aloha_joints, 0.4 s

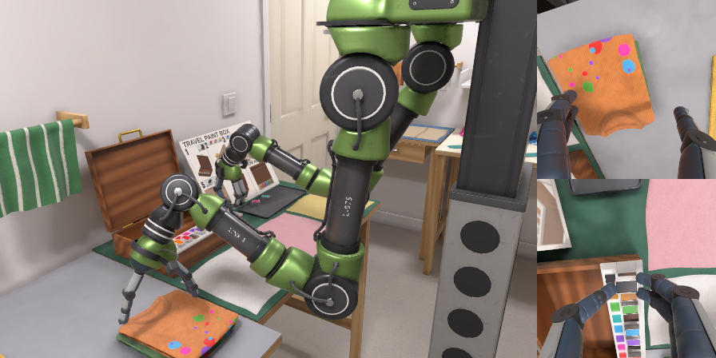R joints -16 20 98 -11 -79 -166, 618 -90 110, 0 0 -100, -100 1 0, 24, tips 0 -21 145, 12 21 146, -12 20 147. L joints 20 -1 127 -29 -97 -141, 417 400 117, 0 0 -100, 34 94 0, 126, tips 0 75 145, 12 -74 147, -12 -74 147. Torso joints 603. Base. Camera -167 873 640, 52 -78 -34, -84 -54 -2
[0.349, -0.017, 2.220, -0.514, -1.690, -2.469, 1.00, 0.000, 0.075, 0.145, 0.012, -0.074, 0.147, -0.012, -0.074, 0.147, -0.276, 0.346, 1.719, -0.187, -1.386, -2.890, 0.19, 0.000, -0.021, 0.145, 0.012, 0.021, 0.146, -0.012, 0.020, 0.147, 0.603, 0.000, 0.000, 0.000]

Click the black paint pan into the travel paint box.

[0.349, -0.017, 2.220, -0.514, -1.689, -2.469, 1.00, 0.000, 0.075, 0.145, 0.012, -0.074, 0.147, -0.012, -0.074, 0.147, -0.278, 0.331, 1.693, -0.173, -1.343, -2.905, 0.08, 0.000, -0.005, 0.139, 0.012, 0.010, 0.142, -0.012, 0.007, 0.142, 0.603, 0.000, 0.000, 0.000]
